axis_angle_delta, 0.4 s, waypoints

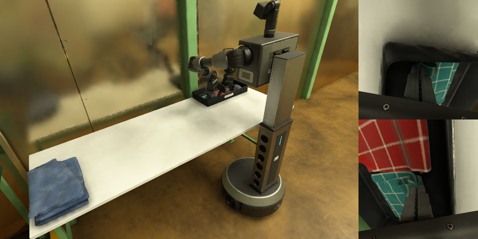R 543 -49 50, 40 14 -91, -91 0 -41, 2. L 544 94 50, 41 -4 -91, 91 0 41, 2. Base. Camera -834 1201 964, 73 -42 -54, -53 -84 -7

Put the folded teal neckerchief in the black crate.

right position: 0.0 -0.1 -0.6; rotation: -0.03 1.00 0.00 3.0; gripper: 0.0
left position: -0.1 0.1 -0.5; rotation: 0.01 1.00 -0.01 3.1; gripper: 0.1
base: 0.0 0.0 0.0
